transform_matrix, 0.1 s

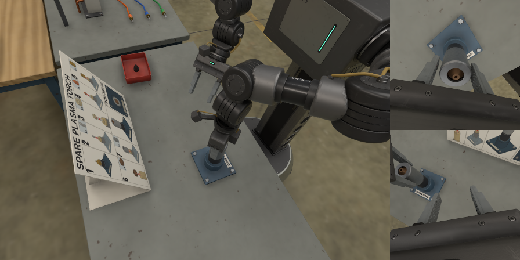R 529 -8 1035, 55 30 -78, 48 -88 0, 58. L 557 160 973, 0 0 -100, -84 -54 0, 60. Camera 849 409 1629, -33 -43 -84, -86 50 8
right matrix: 0.679 0.483 0.553 0.529 0.375 -0.876 0.304 -0.008 0.631 0.000 -0.776 1.035; gripper: 0.058
left matrix: 0.543 -0.840 0.001 0.557 -0.840 -0.543 0.001 0.160 0.000 -0.001 -1.000 0.973; gripper: 0.060

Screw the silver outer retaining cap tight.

right matrix: 0.679 0.483 0.553 0.529 0.375 -0.876 0.304 -0.008 0.631 0.000 -0.775 1.035
left matrix: 0.872 -0.489 0.000 0.557 -0.489 -0.872 0.002 0.160 0.000 -0.002 -1.000 0.973
